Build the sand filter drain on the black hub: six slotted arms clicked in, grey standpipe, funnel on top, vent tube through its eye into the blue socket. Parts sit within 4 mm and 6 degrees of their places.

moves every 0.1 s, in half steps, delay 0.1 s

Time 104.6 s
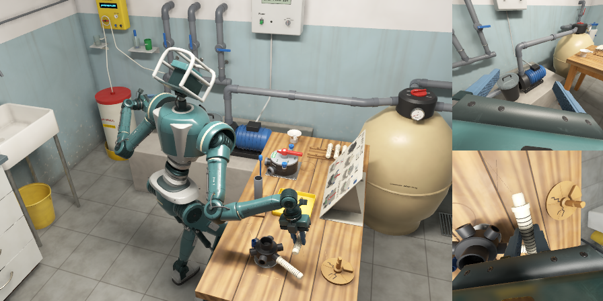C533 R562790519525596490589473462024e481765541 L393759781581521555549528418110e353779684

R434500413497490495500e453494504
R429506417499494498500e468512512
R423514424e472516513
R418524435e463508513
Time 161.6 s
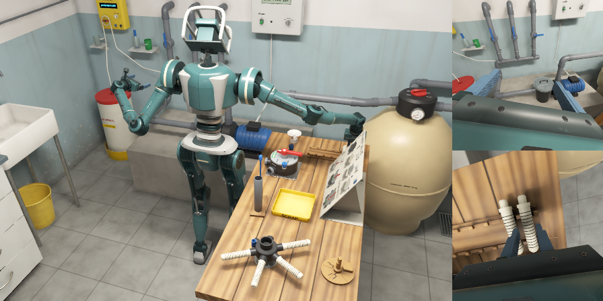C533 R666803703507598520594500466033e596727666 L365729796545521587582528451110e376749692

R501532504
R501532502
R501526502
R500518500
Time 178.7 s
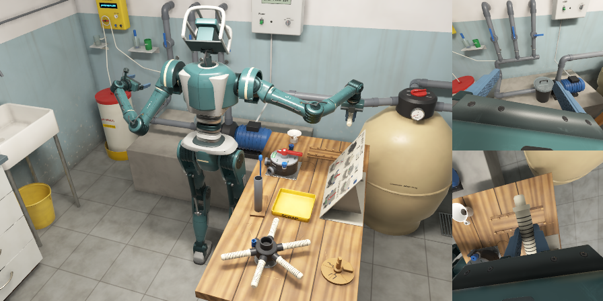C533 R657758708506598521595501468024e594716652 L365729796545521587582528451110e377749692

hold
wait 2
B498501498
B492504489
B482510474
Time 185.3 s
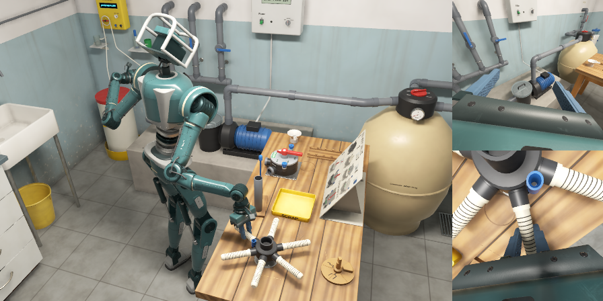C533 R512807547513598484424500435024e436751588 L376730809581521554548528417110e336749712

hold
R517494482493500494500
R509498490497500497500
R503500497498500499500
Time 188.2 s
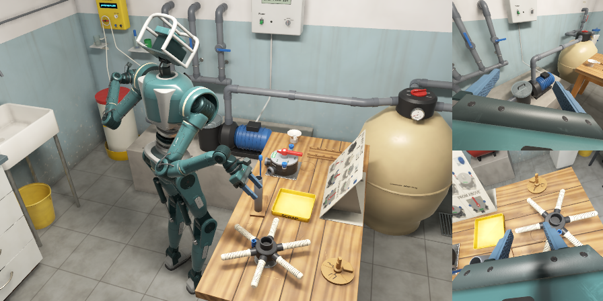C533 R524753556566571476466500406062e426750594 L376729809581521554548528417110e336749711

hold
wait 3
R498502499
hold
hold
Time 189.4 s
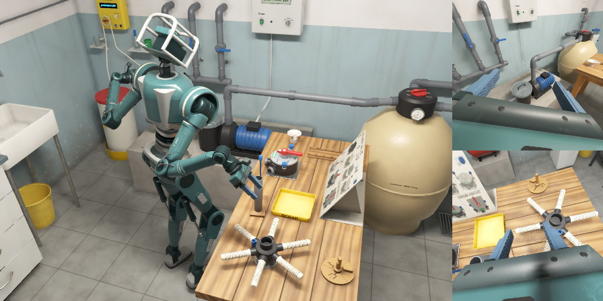C533 R524754556566571476466500406062e426750596 L376729809581521554548528417110e336749713

B513524501
B516529501
B518532501
B520534501
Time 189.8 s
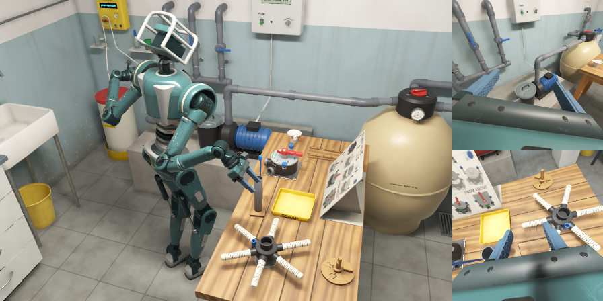C533 R522754568566571476466500406062e424750607 L374729820581521555549528417110e333749723

B520534501
B519534501
B518533501
R500500500 B517531501
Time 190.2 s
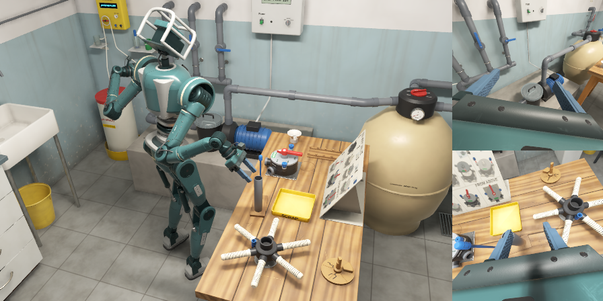C533 R520754585566571476466500406062e421750624 L370729837581521555549528417110e330749740

B515527501
B512521501
B509515501
B506510501
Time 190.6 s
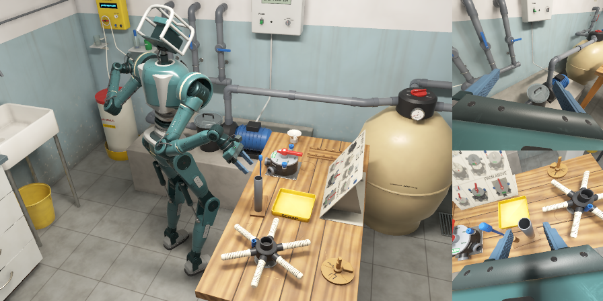C533 R517753599566571476467500406062e418750637 L367729851581521555549528417110e327749753

hold
hold
hold
hold
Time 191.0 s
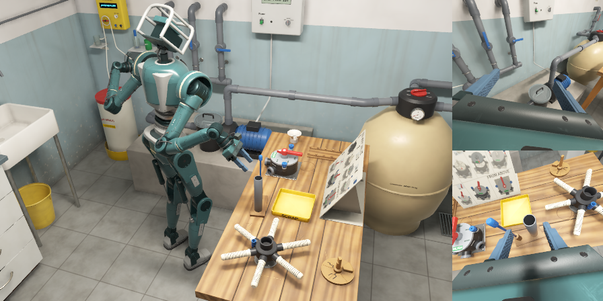C533 R517754602567571476467500406062e418750640 L366729854581521555549528418110e327749756

hold
hold
hold
R505512497
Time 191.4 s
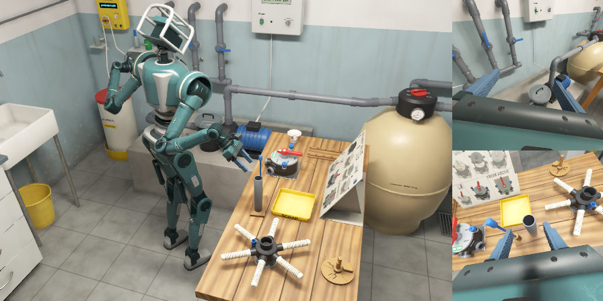C533 R517754602567571476467500406062e418750640 L366729853581521555549528418110e327749756

R509526496
R516540494
R520550493
R523554491
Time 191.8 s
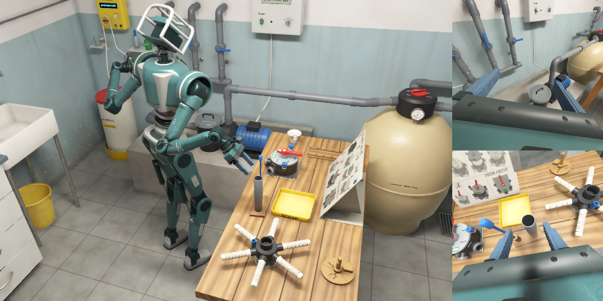C533 R519759601566571476467500406062e419752641 L366729853581521555549528418110e327749756

R523554491
R525548492
R527542491
R530536489
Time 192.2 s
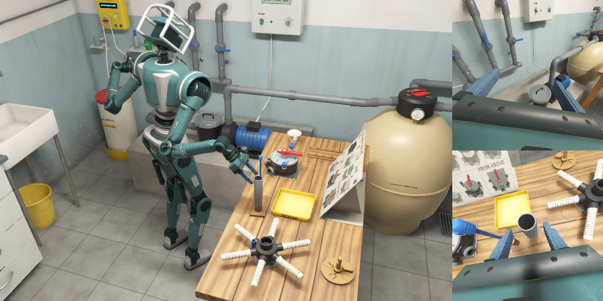C533 R524770599566571476467500406062e423756643 L366729853581521555549528418110e327749756

R532532490
R525526492
R518518494
R509510496
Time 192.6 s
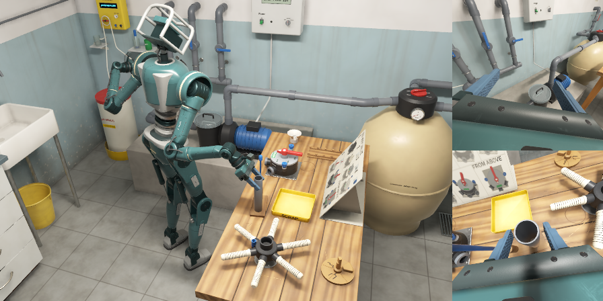C533 R531777597566571476467500406062e428758643 L366729853581521555549528418110e327749756

hold
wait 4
R498500499
hold
hold
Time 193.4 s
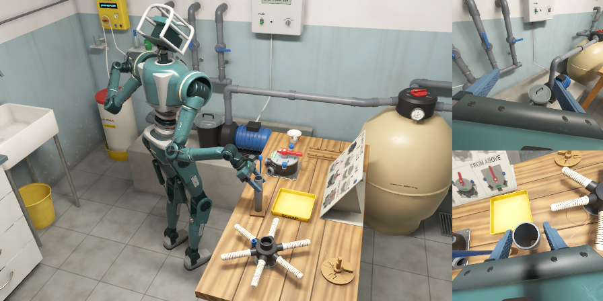C533 R532778596566571476466500406062e429758643 L366729853581521555549528418110e327749756

hold
R498500499500500500474
hold
hold
hold
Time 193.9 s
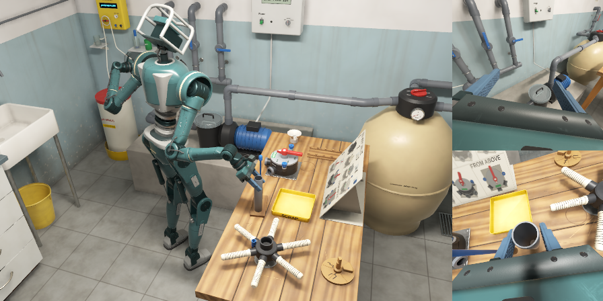C533 R531778596567571476466500406044e429758643 L366729853581521555549528418110e327749756

hold
hold
R502496501500500500496
R502488501
R501468498
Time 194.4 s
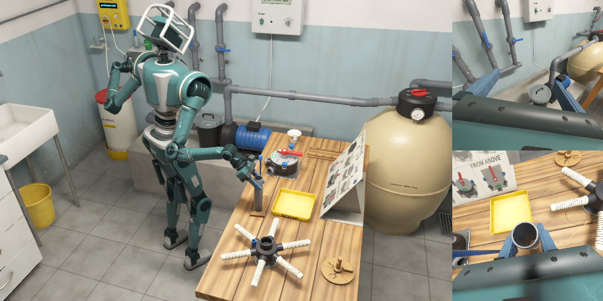C533 R531778596566571476466500406039e429758643 L366729853581521555549528418110e327749756

R501448496
R505432487500504500500
R511424472500508500500
R517426451500514500500
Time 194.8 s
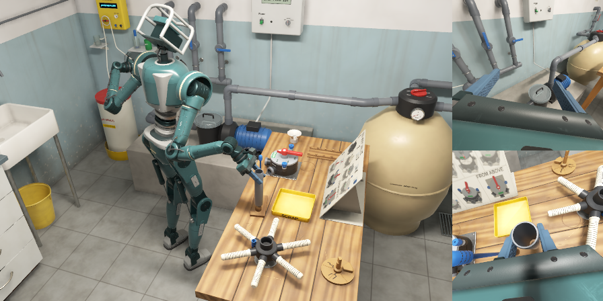C533 R532766594566571475465500406039e431756638 L366729853581521555549528418110e327749756

R519436426500520500500
R517448409498522499500
R512458398498522499500
R505464392498524499500
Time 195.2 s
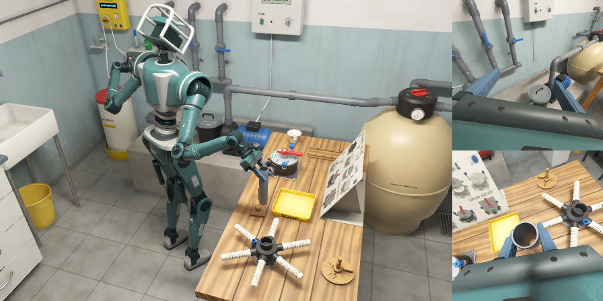C533 R536753578562571466452500412039e440750627 L366729853581521555549528418110e327749756

R502472391498524499500
R498480388498524499500
R494484387498524499500e544470472
R492492386498524499500
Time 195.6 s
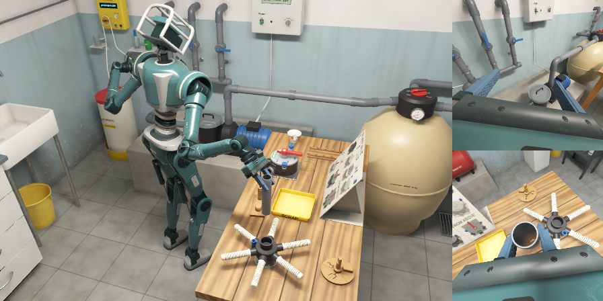C533 R536747554556571456438501422039e448742618 L366729853581521555549528418110e327749756

R490500386498524501500
R489508392498520501500
R488516404498516499500
R489522425498510499500
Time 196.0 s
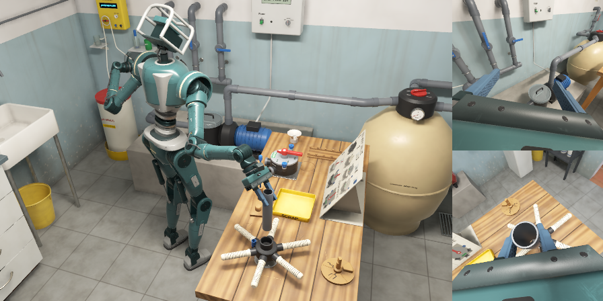C533 R535748531548571448426501432039e458734612 L366729853581521555549528418110e327749756

R492518450
R494512474498502501500
hold
hold
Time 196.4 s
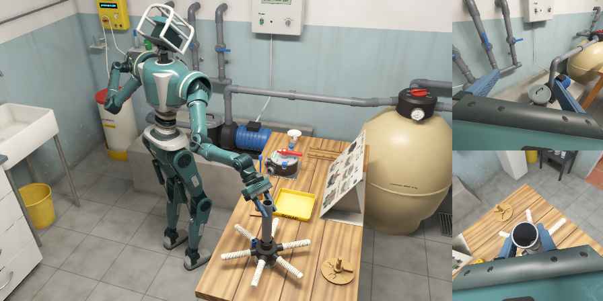C533 R534751522546571446424500435039e464729610 L366729853581521555549528418110e327749756

R500500500
hold
R500502500
R499508502502500499500
R499516502
R499522502502500499500
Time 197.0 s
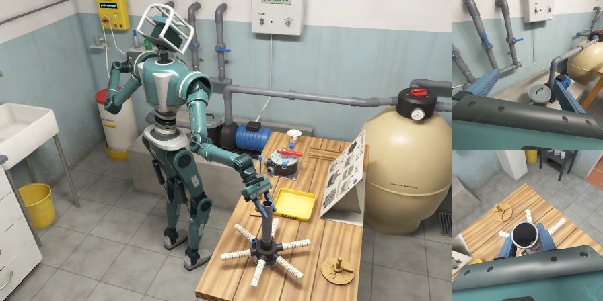C533 R534752522546571447424501435039e464729610 L366729853581521555549528418110e327749756

R499526502
R500528500
R500526500
R500524500
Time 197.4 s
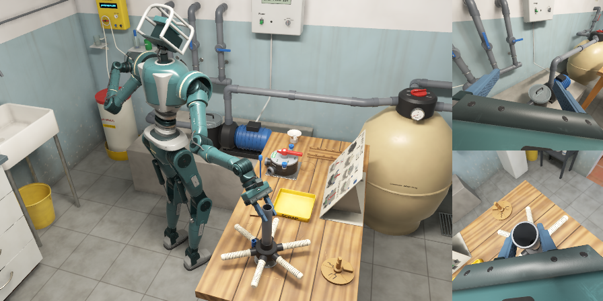C533 R534758522547571447424502435039e464731611 L366729853581521555549528418110e327749756

R498520499
R498514499e505508503
R499508502e505508503
hold
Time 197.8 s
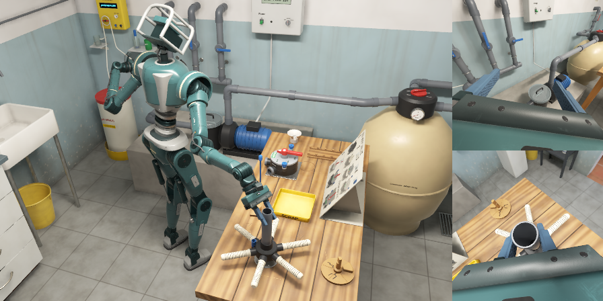C533 R534762522547571447424502435039e464733612 L366729853581521555549528418110e327749756

hold
hold
R498504499502500501540
R498504501502500501540
R498500501502500501540
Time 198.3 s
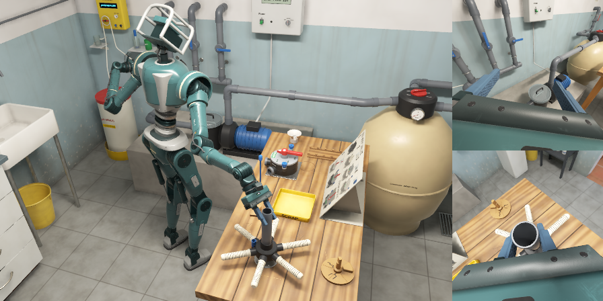C533 R534762522547571447424501435042e465733612 L366729853581521555549528418110e327749756

R499496502500500500540
R497492505500500500540
R491488510500500500540
R485472519500500500532
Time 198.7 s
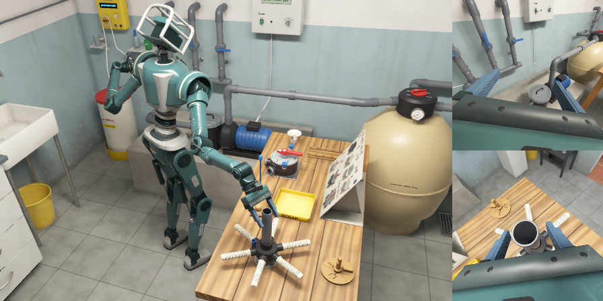C533 R533762523546571447424502435078e464733612 L366729853581521555549528418110e327749756

R479460532
R484450547
R494448563
R508450579501500498500e478522515
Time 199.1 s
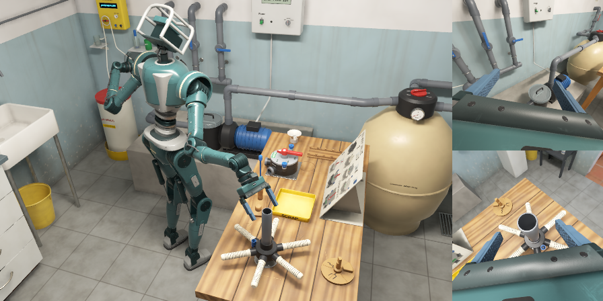C533 R529754530546571447424501435110e456736613 L366729853581521555549528418110e327749756

R521458592
R529472603
R532484608502496501500
R533494610502490501500
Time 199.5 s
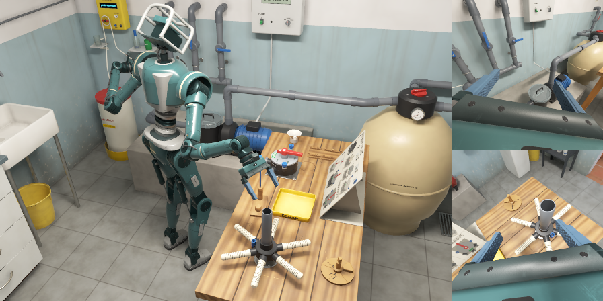C533 R533744549547571447424502435110e452740617 L366729853581521555549528418110e327749756

R537502613502484501500
R539508613503474503500
R539512613503468503500
R539516613503464503500
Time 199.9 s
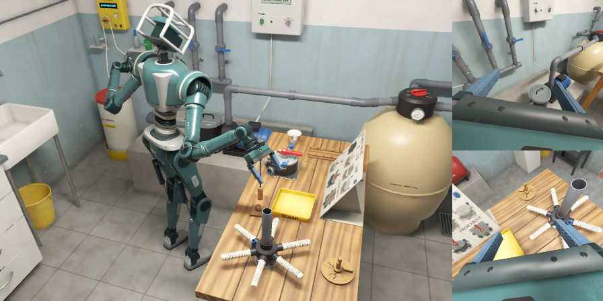C533 R540744572552571453432501427110e450745620 L366729853581521555549528418110e327749756

R539518613503462503500
R539520613503462503500
R539524613504464501500
R537526611503464503500
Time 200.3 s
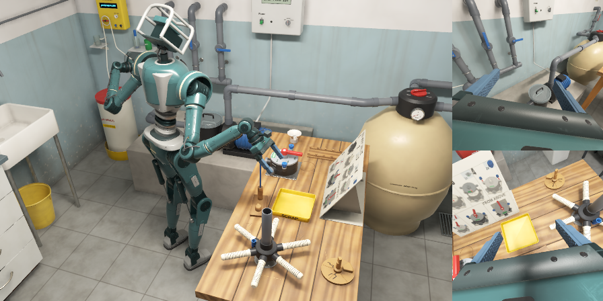C533 R548748597561573469454501411110e450747622 L366729853581521555549528418110e327749756

R535526610501464502500
R535526610501464502500
R535528610501464502500
R536530609501464502500
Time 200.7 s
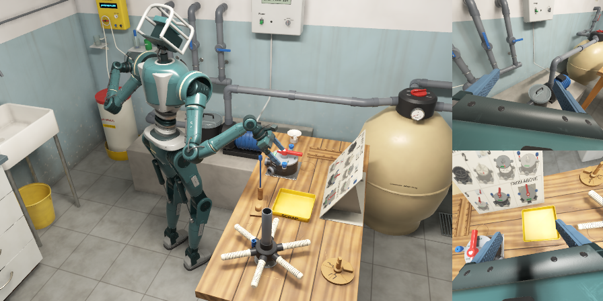C533 R556753621565575486478501402110e454749623 L366729853581521555549528418110e327749756

R533530610501464502500
R533530610501464502500
R532532608501464502500
R532534608501464502500
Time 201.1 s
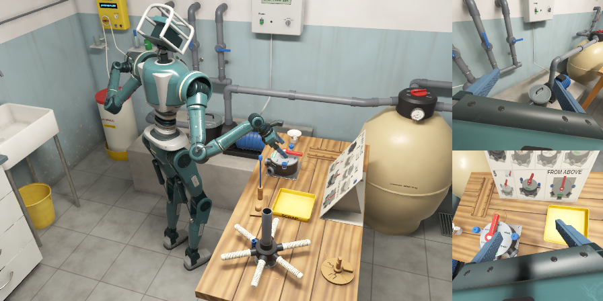C533 R563760645565576504505501400110e461749624 L366729853581521555549528418110e327749756

R530534607499464504500
R530536607499464504500
R531536605499464502500
R531536605501464502500
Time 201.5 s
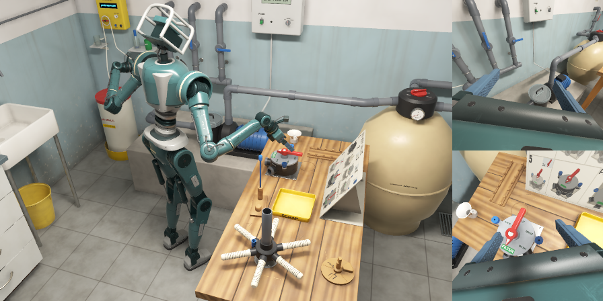C533 R570767668560578520531500405110e473749625 L366729853581521555549528418110e327749756

R530536607499464502500
R530538607499464502500
R528538607499464502500
R529536605499464502500
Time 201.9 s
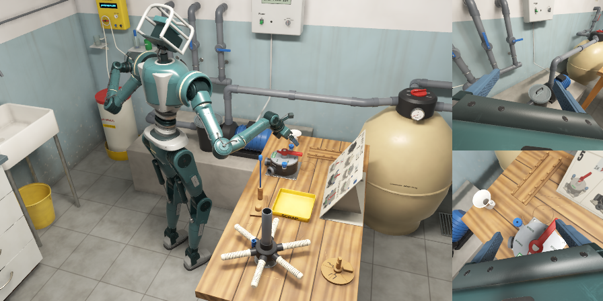C533 R577775691551579534555500417110e488747630 L366729853581521555549528418110e327749756

R529536605499464502500
R528538607499464502500e558516577
R526538606498464501500e553518588
R526538606498464501500e550514596
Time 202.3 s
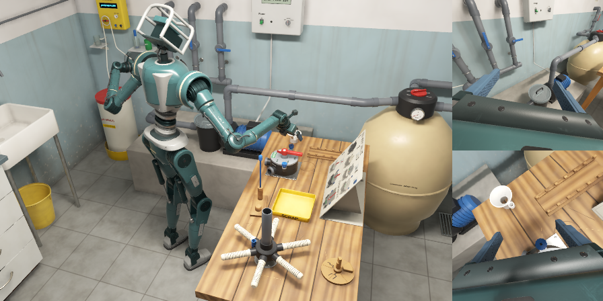C533 R583784713539580545575500434110e503748643 L366729853581521555549528418110e327749756

R526536606498464499500
R523536603500466500500
R521532594500468500500
R516524572498476499500
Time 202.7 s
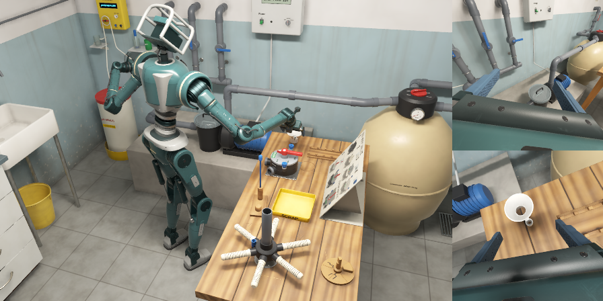C533 R589792735526581552590500456110e513749664 L366729853581521555549528418110e327749756

R510514548498484499500
R502508523
R500502506
R500500500500500500500
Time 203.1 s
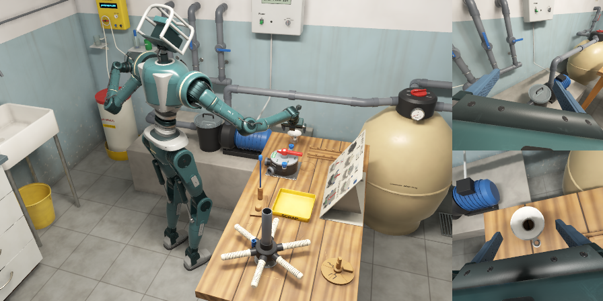C533 R592796747518582554595500468110e517747677 L366729853581521555549528418110e327749756

hold
R500502500
R501510504
R503518511500502500500
R506526518
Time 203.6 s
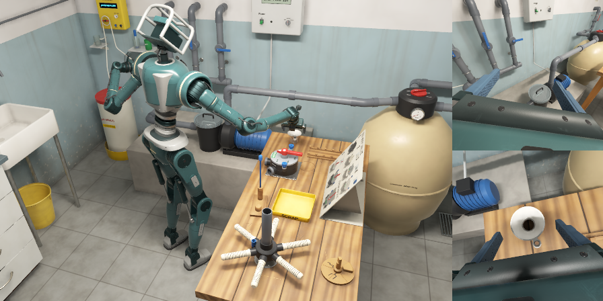C533 R592797747518582554595500468110e517747678 L366729853581521555549528418110e327749756

R505534522
R507536522
R509532523
R508526519
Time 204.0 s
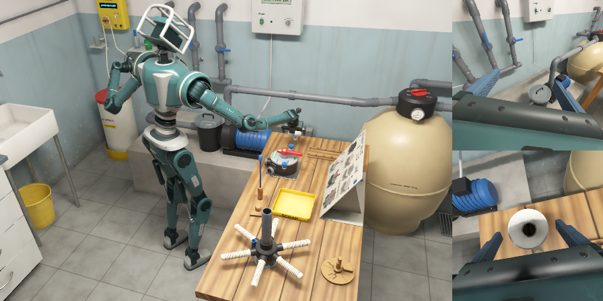C533 R593804751519582554594500467110e518746685 L366729853581521555549528418110e327749756

R505518512
R502510507
hold
R500500500
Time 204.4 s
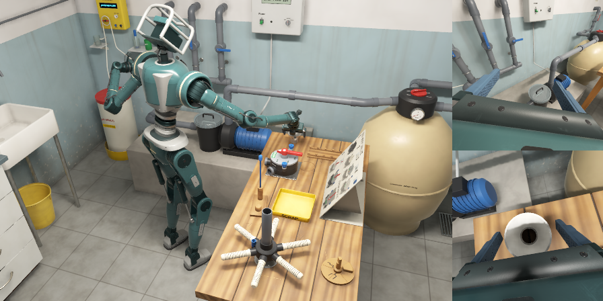C533 R594808754519582554594500467110e519744691 L366729853581521555549528418110e327749756

hold
R499500498500500500469
hold
R500500500
